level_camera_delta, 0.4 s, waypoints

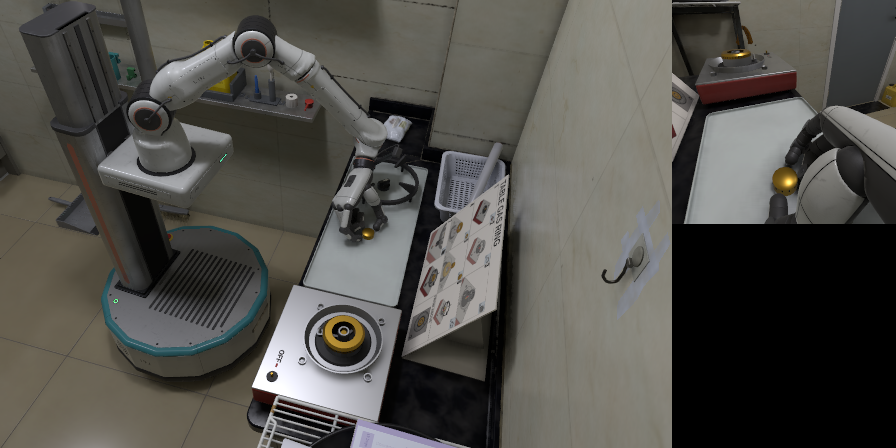R 125 1055 985, 36 80 -47, -76 -4 -64, 27, tips 24 32 155, 24 101 157, 8 62 105, -14 57 94, -30 55 85. Camera 1060, 2 71 70, 100 -3 0

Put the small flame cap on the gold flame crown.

R500499500500500500491t500507500i501495500m500500500r500500500l501500500
